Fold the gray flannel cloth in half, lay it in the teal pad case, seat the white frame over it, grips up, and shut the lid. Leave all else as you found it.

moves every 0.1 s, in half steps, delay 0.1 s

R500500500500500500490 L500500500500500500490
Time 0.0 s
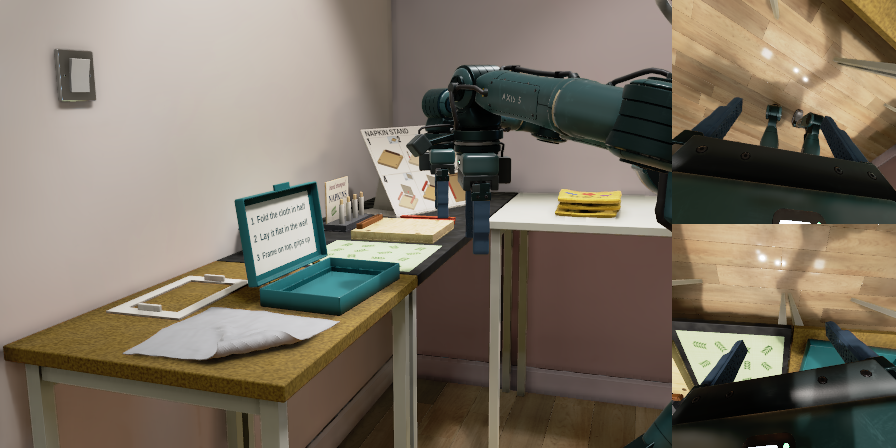C510 R551559616500600500489500401110e617516649 L547553501500600500510500600110e580509435

R501500491500502500500 L501500497500502500500
R501500478500504500489 L503502490500504500486
R504500456500508500500 L506502481500508500500
R505500435500514500495 L509504471500514500495
R508500413500518500500 L512506462500520500500
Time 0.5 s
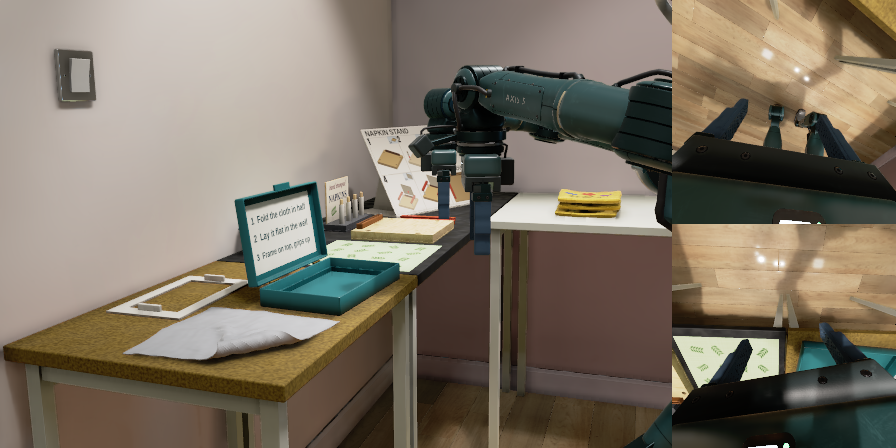C510 R551559609500600500485500401091e615515648 L548554499500600500514500599092e581509433

R509500397500522500495 L513508453500522500495
R510500389500524500500 L514508449500522500500
R509500387500524500495e451482450 L514506450500524500495
R509500387500524500500e450480443 L514506450500524500500
R510500389498524501495e450482437 L514506450500524500495
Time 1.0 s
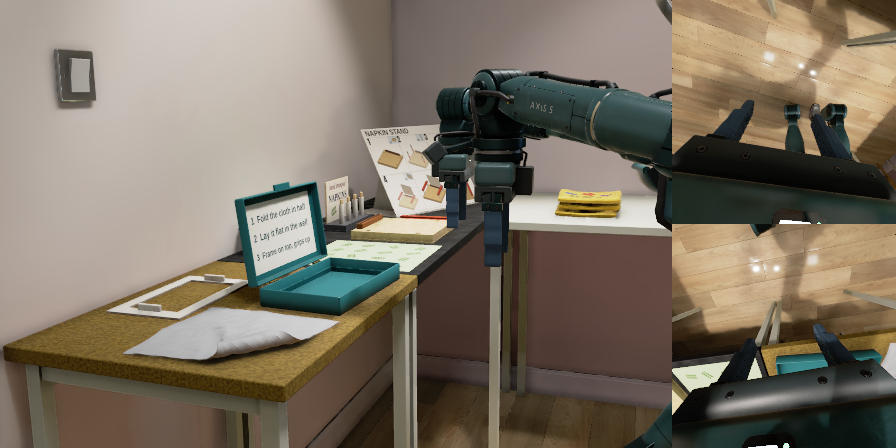C510 R553559578500600501463501407080e601511635 L552556485500600500537500593081e588513421

R509500387497524499500e450486431 L514506450500524500500
R507500387498524501495e453486425 L516506450500524500495
R509500387500524500500e457486420 L516508450500524500500
R511500386500524500500 L516508450499524498500
R509500387498524501500 L514508450497524499500
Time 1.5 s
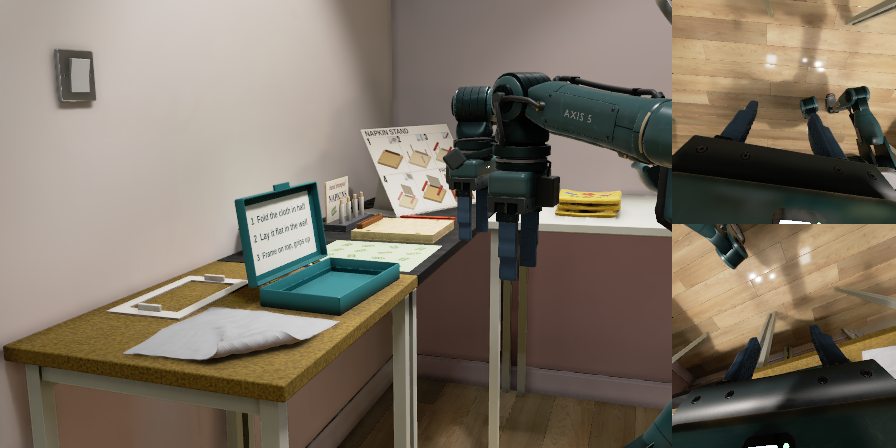C510 R556559548500600501443501418070e589508614 L556557472500600500557500583071e598517411

R508500389498524501500 L514506450498524501500
R508500396500522500500 L514506455500522500500
R508500408500518500500 L511506460500518500500
R505500430498514501500 L508504470500514500500
R502500453498510501500 L507502478500510500500
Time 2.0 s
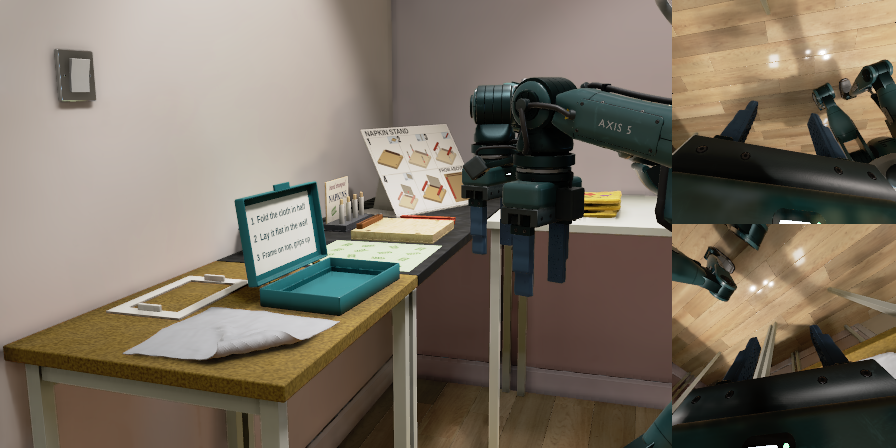C510 R558559524500600501430501429070e584507595 L559559461500600500570500571071e605520405

R502500474500506500500 L504500488500506500500
R500500489500502500500
hold
hold
hold
B502501498
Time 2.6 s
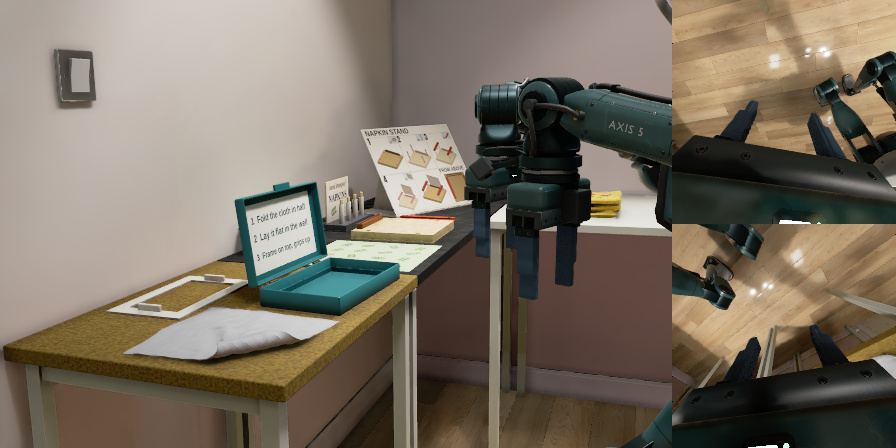C510 R558559519500600500427500431070e583506589 L560559459500600500573500569071e608520404

B509505494
B518509488
B527514482
B535518477
B543522472
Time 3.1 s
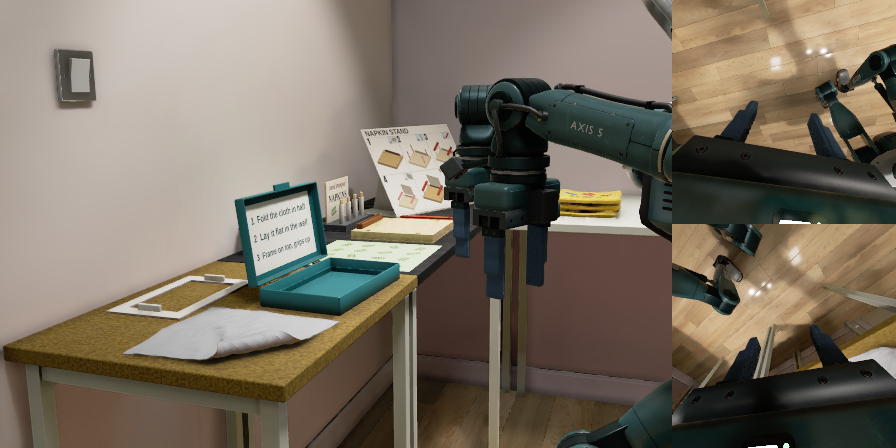C510 R549559520500600500425500434070e578506589 L548559460500600500575500566071e597520403

B550525467
B555527464
B558528461
L500500500 B561530459
B562530458
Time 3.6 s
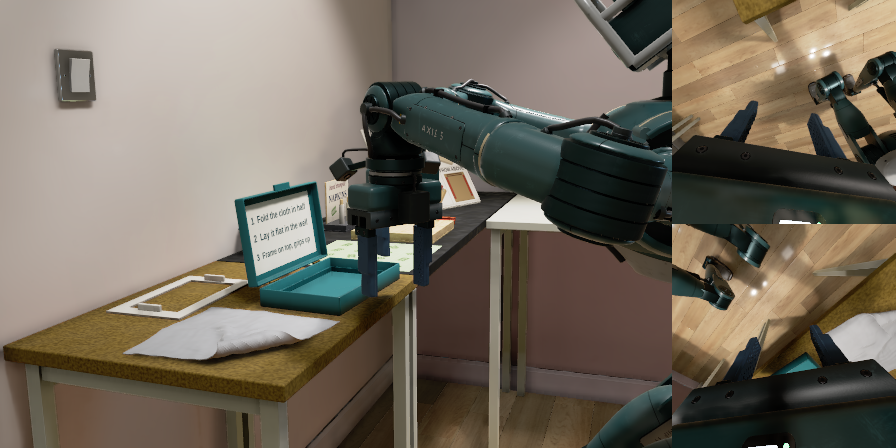C510 R519559525500600500417500445070e558506589 L511559465500600500583500555071e554520402

B562530459
B560529460
B558528462
B553526465
B548524468
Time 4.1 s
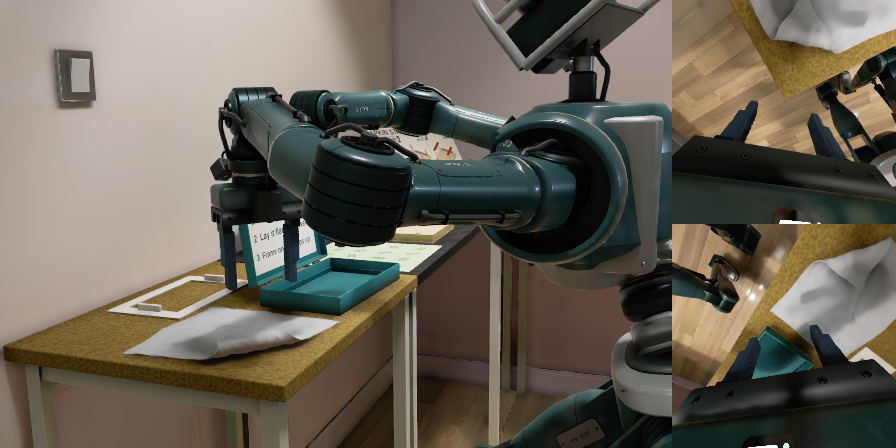C510 R486559535500600500409500458070e534506593 L469559477500600500591500542071e502520409

B541521472
B534517477
B525513483
B516508489
B507504495
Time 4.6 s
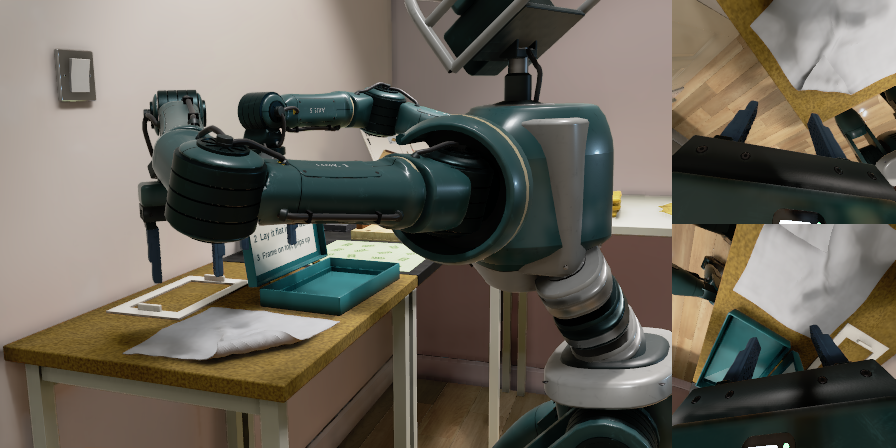C510 R468559543500600500406500466070e520507598 L446559488500600500594500534071e470520417

hold
hold
hold
hold
R503502501500504500490 L501504504500504500460
R506504504500510500485 L505510509500510500460
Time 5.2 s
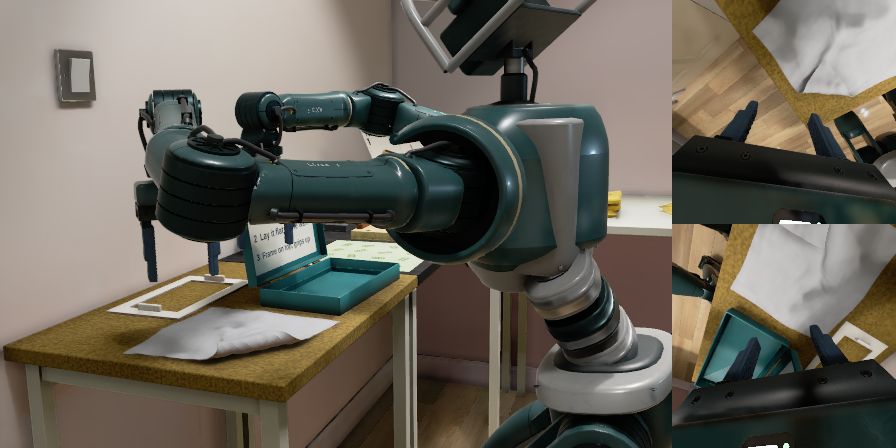C510 R467559544500600500406500466070e519506598 L445559488500600500594500534071e467520418

R507506508500516500500 L510518516500516500460
R510508511500524500489 L514524523500522500460
R515510514500530500500 L519530529500530500460
R518510515500534500495 L520534533500534500460
R518512515500536500500 L520536533500536500500
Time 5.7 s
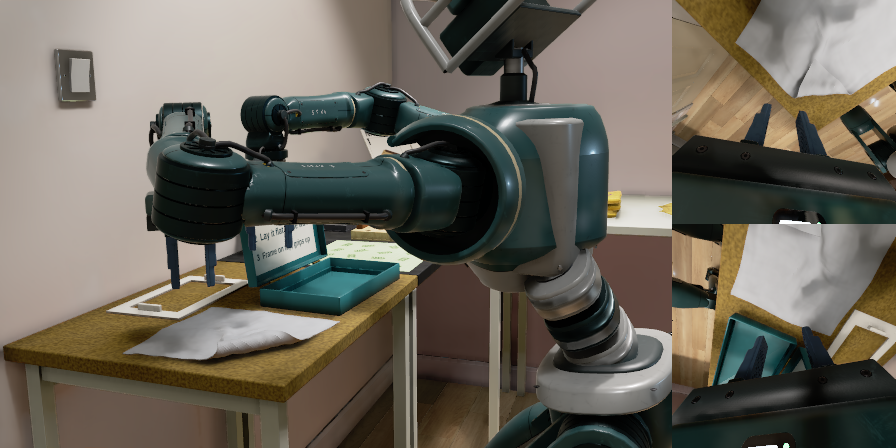C510 R470561546500600500401500483049e520506601 L448564493500600500598500517032e465521421

R519514517500536500500 L520536533500536500500
R519512517500536500500 L521536535500536500500
R517512517500536500500 L521536535500536500500
R516514516500534500500 L519536531500534500500
R515518514500530500497 L517538530500532500500
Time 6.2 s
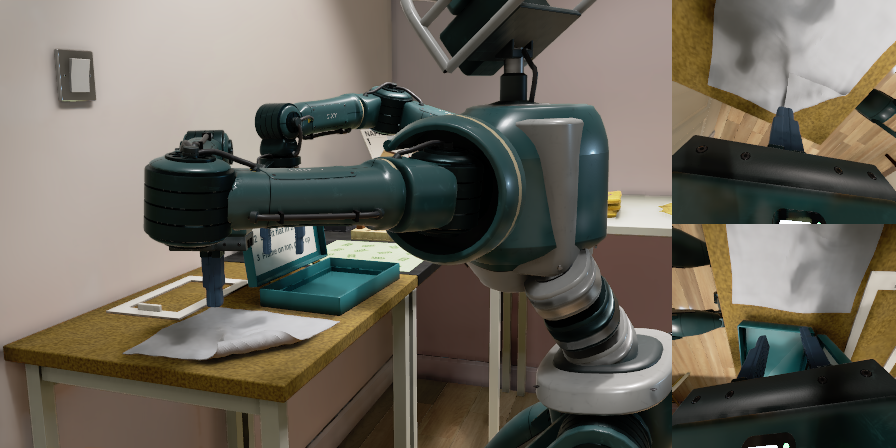C510 R474564550500600500401500517044e524506607 L453574502500600500599500484000e460524428

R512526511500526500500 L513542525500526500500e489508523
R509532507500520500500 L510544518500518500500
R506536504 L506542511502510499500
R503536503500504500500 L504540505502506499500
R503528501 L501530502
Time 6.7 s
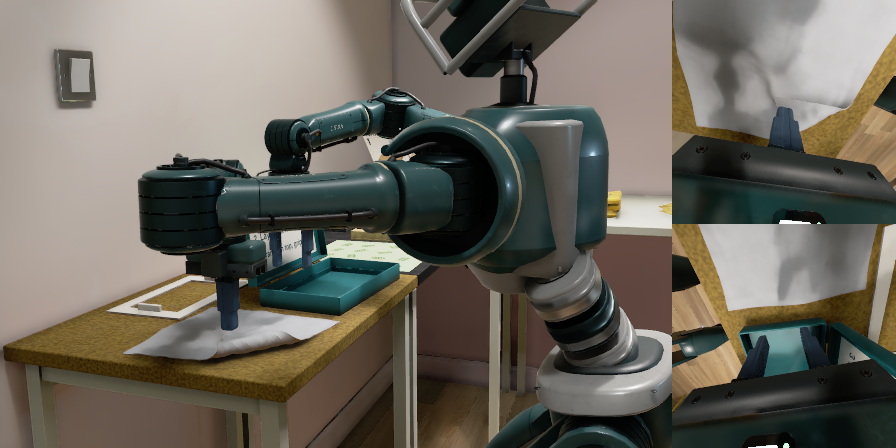C510 R477572553500600500407500536041e525510610 L457586508500600500593500463000e458528433

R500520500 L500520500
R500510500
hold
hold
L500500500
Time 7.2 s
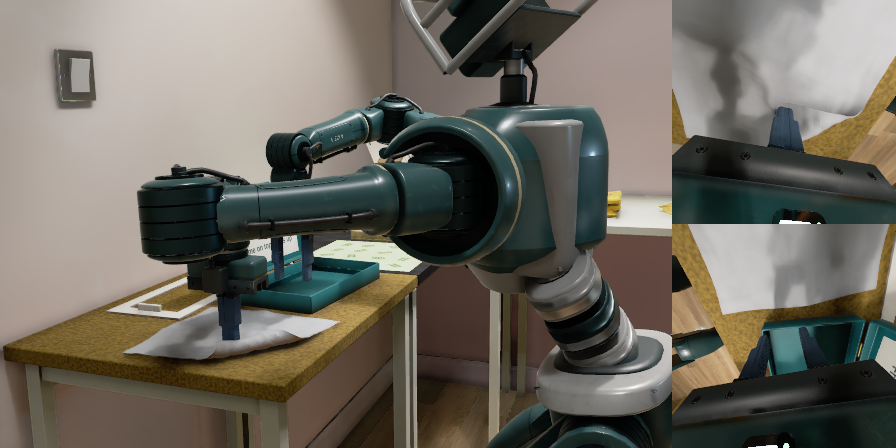C510 R478576553500600500407500537041e525511610 L457590508500600500593500463000e458529433

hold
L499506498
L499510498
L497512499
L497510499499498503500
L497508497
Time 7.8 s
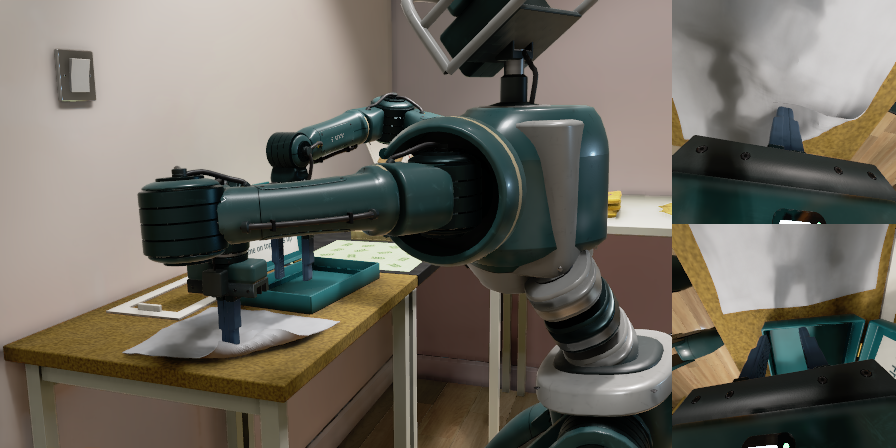C510 R478576553500600500407499537041e525511610 L457591508500600500593500463000e458530433

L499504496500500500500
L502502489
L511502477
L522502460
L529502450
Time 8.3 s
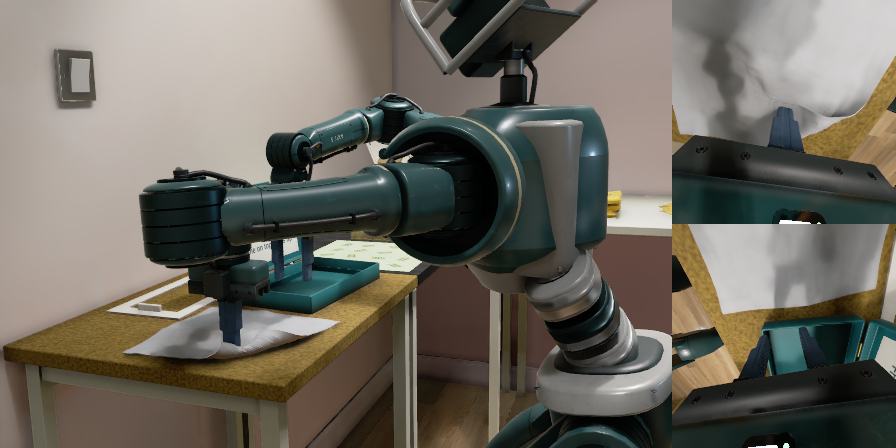C510 R478576553500600500407500537041e525511610 L458591505499600501593501463000e459530431

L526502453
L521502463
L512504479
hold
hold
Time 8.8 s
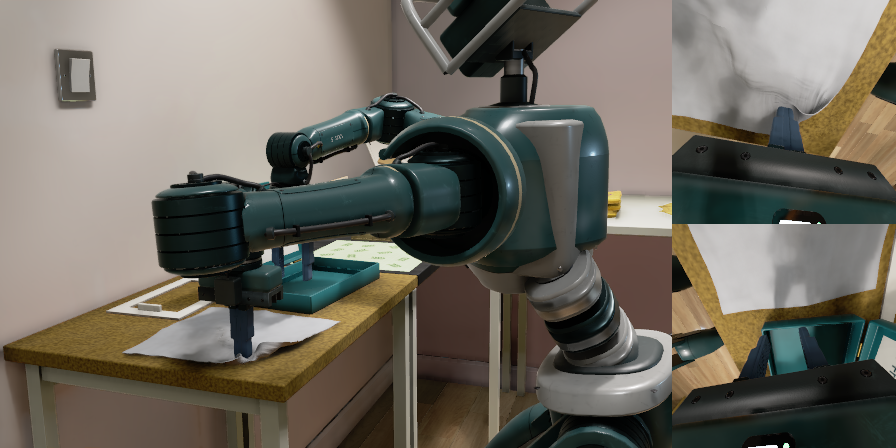C510 R478576553500600500407500537041e525511610 L463591496499600501593501463000e465530421

hold
L501498497
L499492498498500501540
R497500499 L498482501500500500540
R494502496e495494493 L494474502500500500540
R485512488 L478474499
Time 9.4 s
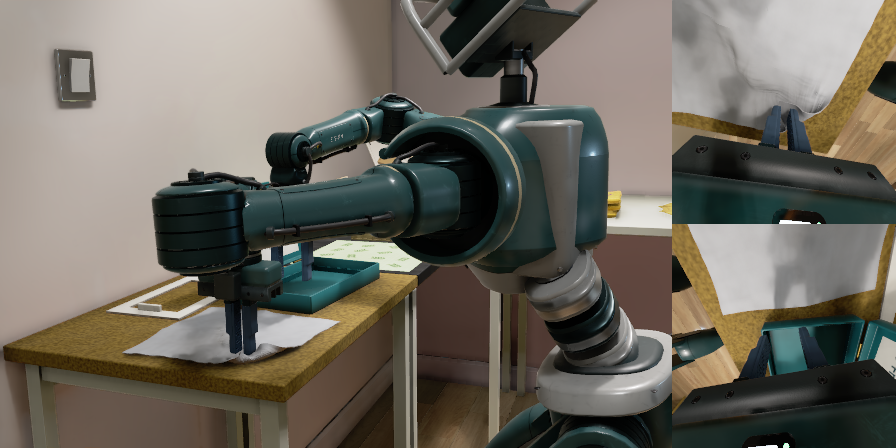C510 R477576553500600500407500537041e524511610 L463587496499600500593501463020e465529421

R474522480 L461480499
R463536473 L449496499499500498500
R460542470 L442510499
R466544476 L451522500
R477540483500500500500 L468526499
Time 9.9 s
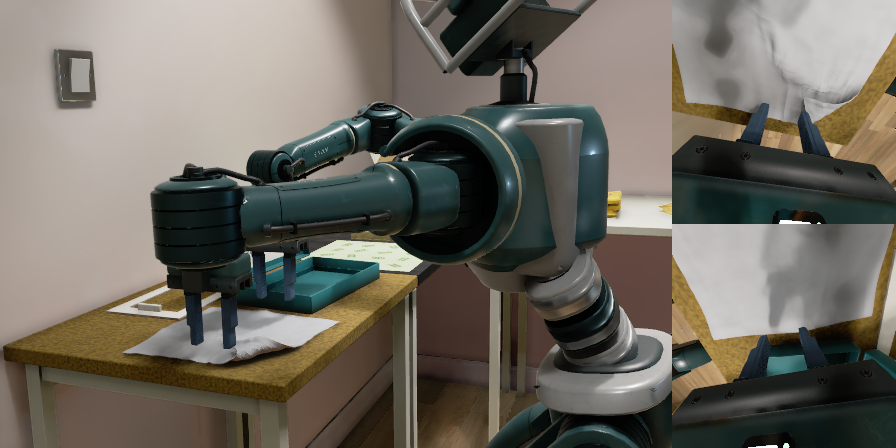C510 R469584547500600500407500537041e519515603 L451586495500600500593500463042e464528422

R488532491 L483522500
R497520497 L494518500
R500508500
R500502500
hold
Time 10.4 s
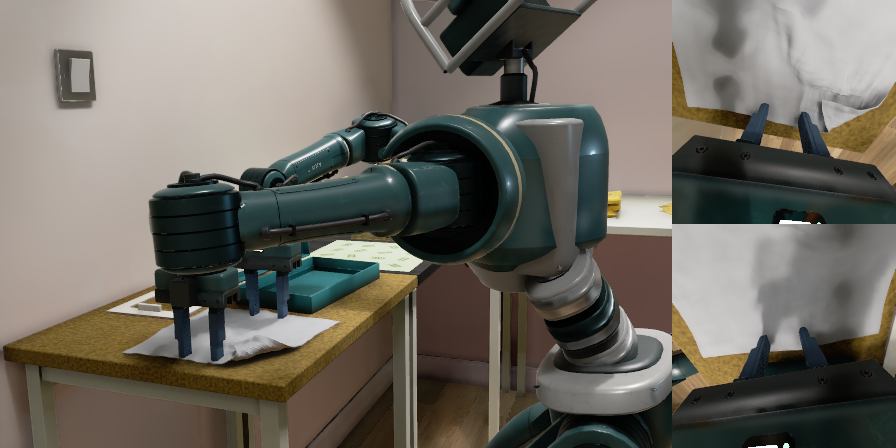C510 R467590545500600500407500537041e516519599 L448591495500600499593500463042e463530422

hold
R500504500 L503504501
R501508502498502501500 L503508501500502500500
R501512502
R501512502
hold
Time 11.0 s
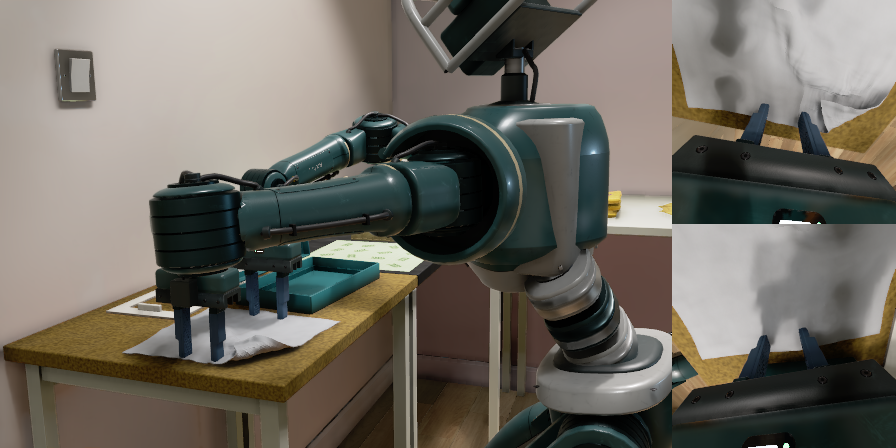C510 R467590545499600499407500538041e516520600 L448591495500600499593500463042e463530423

R503510501
R503508501
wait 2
R501508502499502498491 L501506502501502497491
hold
L501506502500500500500
R503508501502500499491 L503506501500500500491
hold
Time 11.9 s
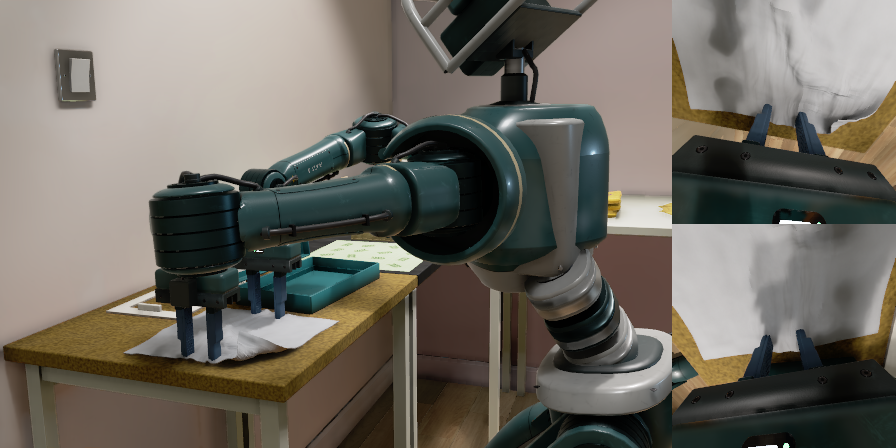C510 R467590545500600499408500538025e516520600 L448591496500600500593500462026e463530423

R503508501499500498491 L500506500500500500491
hold
R501508502500500500492 L500506500499500498492
hold
R500508500500498500496 L500506500500500500496
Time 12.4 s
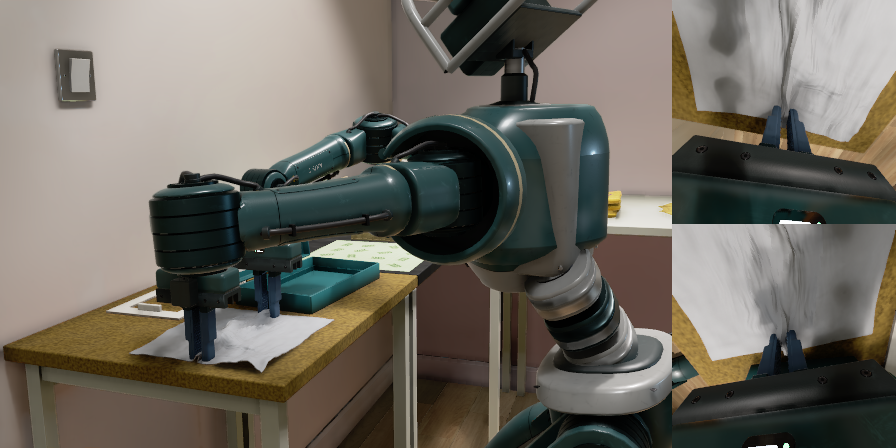C510 R467590545500600499408500538010e516520600 L448591496500600499593500462010e463530423

hold
R500508500499500498497 L502506499499500498497
hold
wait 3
R500500500 L502498499
R500490500 L502488499
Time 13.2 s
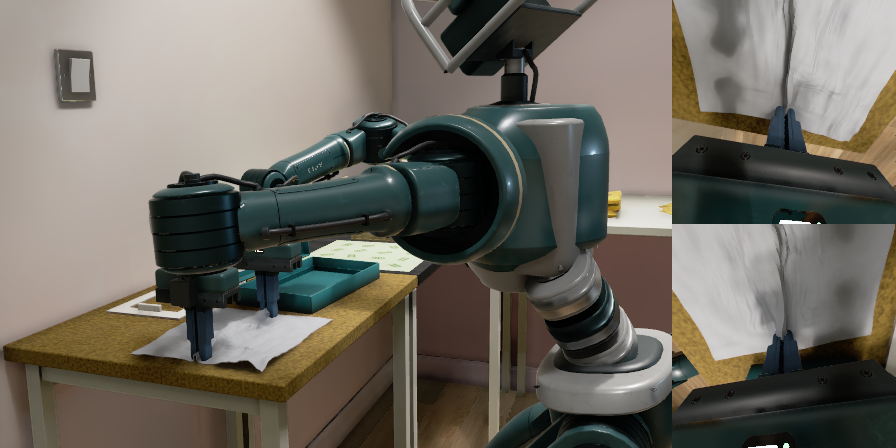C510 R467590545500600499408501538002e516520600 L448591496500600500593500462003e463530423

R501470502 L502470499
R501452502503500501500 L502452499
R500436500 L501436497
R500422500 L499422498
R499410503 L500412500
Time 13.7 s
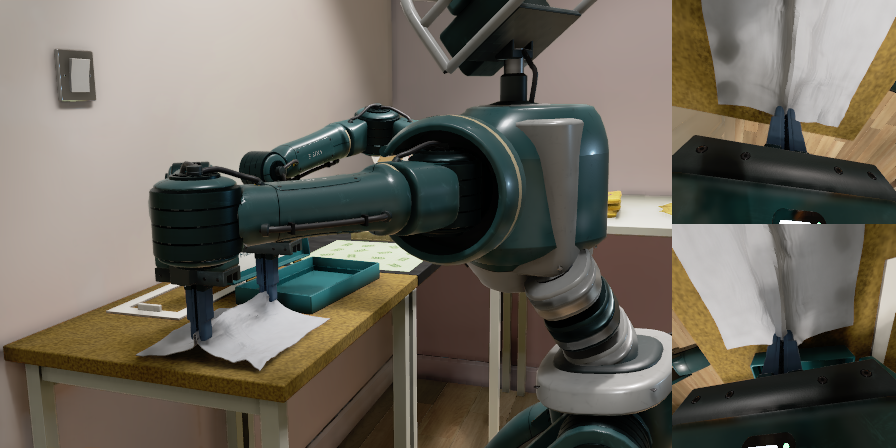C510 R467579545500600500408500538002e518513600 L448579495500600499593499462003e464526422

R501404502 L501404502500500500500
R501404504 L502402506503500501500e496460514
R502406512501500502500 L503406514
R507424532503500503500 L505424532501502504500
R512444553504502505500 L508444552502504506500
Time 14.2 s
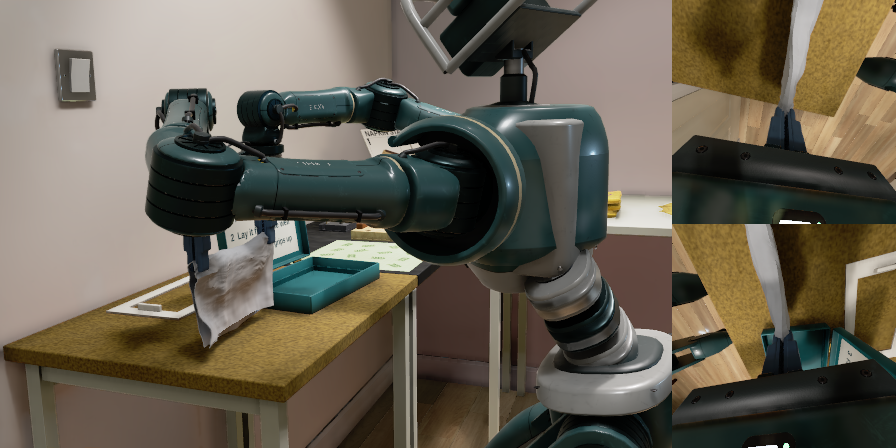C510 R468556547499600500408499538002e521503600 L449556497500600501593501462003e463519425

R516468575505504509500 L511468579503504509500
R520486593506504511500e555486566 L513486597506504511500
R521498603507506513500 L512496608507506513500
R522500605507506513500 L513500610507506514500
R524502606507506513500 L516502611507506514500
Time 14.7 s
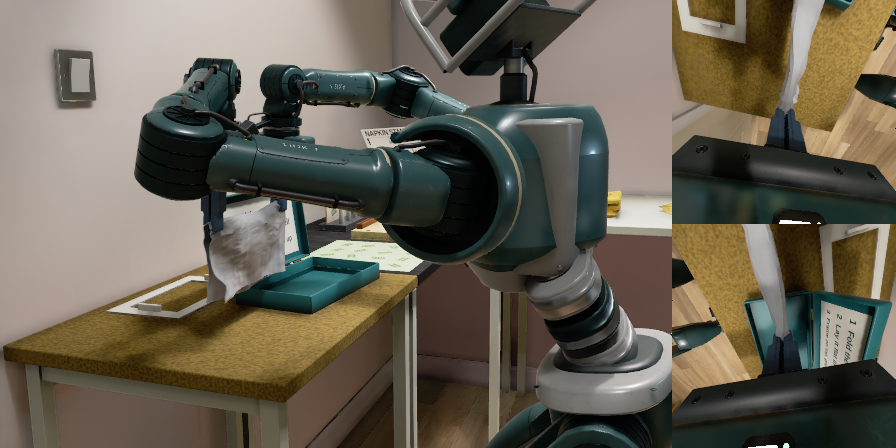C510 R473548570489599506410488541002e537499618 L452548521490599505590511458003e455512449

R524502606507506513500 L516502611507506513500e492480592
R522500607507506513500 L515502609507504513500e499482594
R522500605507506513500 L513500610507504514500e503488594
R522506600507504513500 L514506605507506514500e508494590
R520514593507504513500 L513514597507506514500e511496581
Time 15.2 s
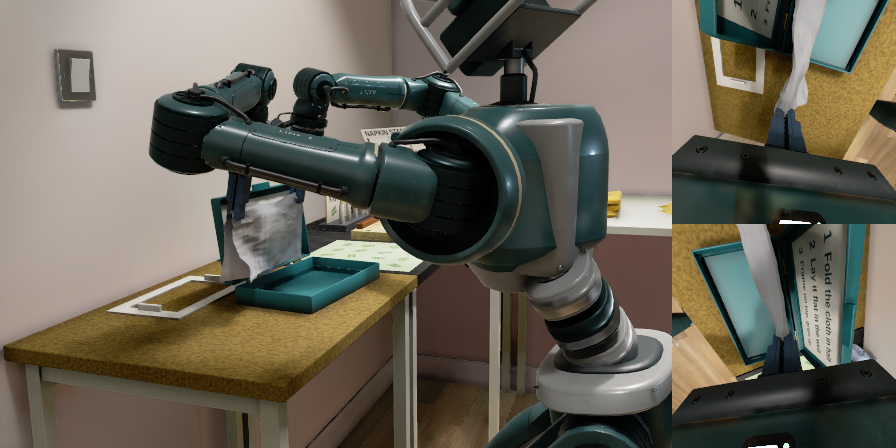C510 R479548598478597512414475545002e556503632 L456548550479597511586524455003e455508474

R516524581507504513500 L510524583508504512500
R512532570507502513500 L508532571508502512500
R509538556506500511500 L507538555507500513500
R507536544505500509500 L504536543506500511500
R504526528505500507500 L504526528505500507500
